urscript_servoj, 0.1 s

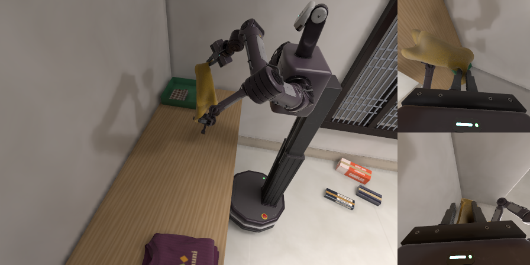R joints 29 4 -45 37 -37 77 -1, 526 73 316, 28 75 60, -94 35 0, 37. L joints 130 43 -88 121 -69 7 53, 479 32 673, 58 -40 -71, 58 -40 71, 10. Torso joints 937. Base. Camera 338 999 1145, 14 -70 -70, -98 -21 2
servoj([0.5059, 0.0677, -0.7772, 0.6507, -0.6454, 1.3396, -0.0091]) # right
rq_move(169) # right
servoj([2.2759, 0.7564, -1.5286, 2.1041, -1.2047, 0.1242, 0.9246]) # left
rq_move(232) # left
set_torso([0.937])
set_base([0.000, 0.000, 0.0000])

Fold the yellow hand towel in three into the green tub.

servoj([0.5001, 0.0747, -0.7739, 0.6602, -0.6503, 1.3382, -0.0106]) # right
servoj([2.2761, 0.7569, -1.5288, 2.1041, -1.2047, 0.1242, 0.9223]) # left
rq_move(242) # left
set_base([0.000, 0.000, 0.0002])
